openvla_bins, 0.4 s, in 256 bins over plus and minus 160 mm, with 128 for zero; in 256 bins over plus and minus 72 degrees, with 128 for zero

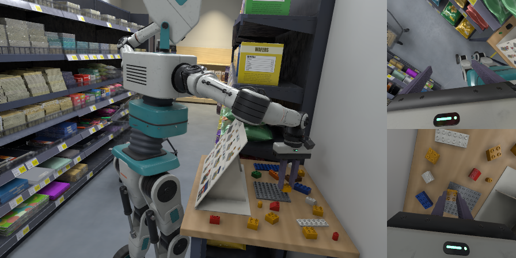R 353 214 980, -5 96 28, -99 -2 -11, 31. L -160 -332 1460, -6 96 28, 65 25 -72, 128. Base. Camera 520, 5 -96 -29

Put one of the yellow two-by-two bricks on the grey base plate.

115 115 180 127 147 134 0 128 128 128 128 128 128 255 128 128 128
